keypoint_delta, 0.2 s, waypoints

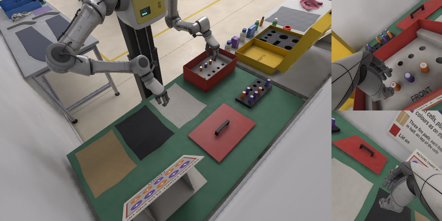R -103 724 624, 0 100 0, 66 0 -76, 30, tips 15 27 134, 26 73 135, 6 74 135, -11 43 71. L 244 799 1080, 1 100 -1, -66 2 75, 27, tips 15 -29 135, 26 -72 135, 7 -72 136, -11 -44 71. Base. Camera 1727, -9 79 61, 99 11 0

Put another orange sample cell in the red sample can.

R500500500498500503503500497t499500500m500500500r500500500 L507462483503501497497501504t500500500i500500500m500500500r500500500 B500500500
